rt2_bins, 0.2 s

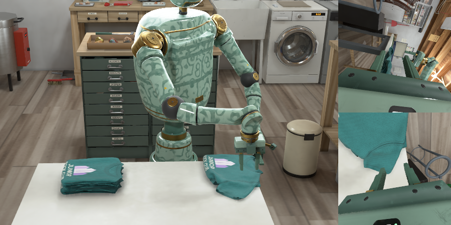R 548 -214 892, 3 4 -100, 76 64 5, 48. L 464 46 798, 65 -76 -3, 2 -2 100, 48. Base. Camera 1360 -1685 1803, -59 71 -38, 77 64 1

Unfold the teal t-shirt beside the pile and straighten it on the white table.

0 128 128 128 128 128 128 145 125 123 129 128 128 128 145 128 128 128
